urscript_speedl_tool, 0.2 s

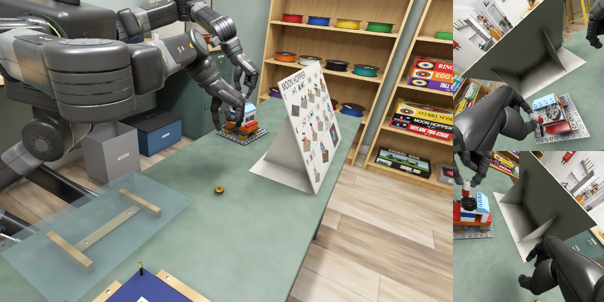R 25 290 660, 0 100 0, 99 0 11, 17, tips 15 25 125, 15 70 125, 6 43 74, -10 40 66, -22 40 59. L 85 272 909, 0 100 0, -92 0 40, 4, tips 16 -32 124, 16 -58 126, 6 -45 63, -10 -42 56, -22 -42 51. Base. Camera 1173, 4 49 87, 100 -8 0

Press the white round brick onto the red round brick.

speedl(in_tool([0.000, 0.000, 0.000, 0.00, 0.00, 0.00]), a=5) # right
rq_move(210) # right
set_thumb([0.000, 0.000, 0.000]) # right
set_index([0.000, 0.000, 0.000]) # right
set_middle([0.000, 0.000, 0.000]) # right
set_ring([0.000, 0.000, 0.000]) # right
set_little([0.000, 0.000, 0.000]) # right
speedl(in_tool([-0.001, -0.001, -0.008, 0.00, 0.00, 0.00]), a=5) # left
rq_move(255) # left
set_thumb([0.000, 0.000, 0.000]) # left
set_index([0.000, 0.000, 0.000]) # left
set_middle([0.000, 0.000, 0.000]) # left
set_ring([0.000, 0.000, 0.000]) # left
set_little([0.000, 0.000, 0.000]) # left
set_base([0.000, 0.000, 0.00])
